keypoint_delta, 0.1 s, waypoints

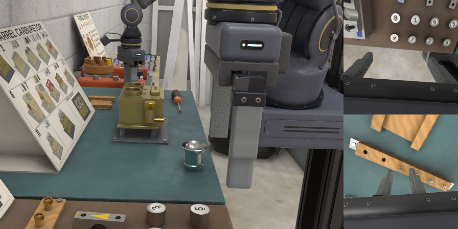R -125 284 1237, 0 100 0, -52 0 85, 32. L 62 139 351, 0 100 0, -3 0 100, 110. Base. Camera 1128, 1 30 96, 100 -5 0

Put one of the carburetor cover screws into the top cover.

R499500500500500500499500500 L500500500500500500500500500 B500500500
